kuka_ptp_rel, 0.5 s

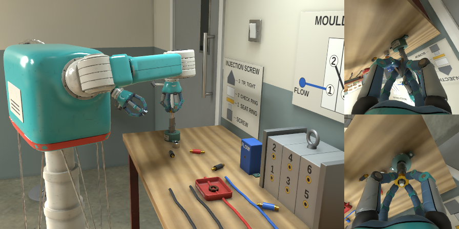R joints 93 18 -78 67 93 -85 81, 499 6 139, 1 0 -100, 97 -24 1, 25, tips 0 -19 122, 19 0 122, 0 19 121, -19 0 121. L joints 30 54 -43 134 -142 52 136, 416 117 118, 54 -62 -57, 60 76 -26, 15, tips 0 14 120, 14 0 120, 0 -14 120, -14 0 121. Torso joints 452. Base. Camera -332 -1177 520, 55 79 -27, 82 -57 0

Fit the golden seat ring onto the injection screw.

R: PTP_REL {A1 -1.27, A2 -0.42, A3 -0.54, A4 -0.13, A5 -1.00, A6 1.01, A7 -0.01}
R: GRIP(9.9)
R: SET_ring({ring_x 0.1, ring_y 0.0, ring_z 0.9})
L: GRIP(0.4)
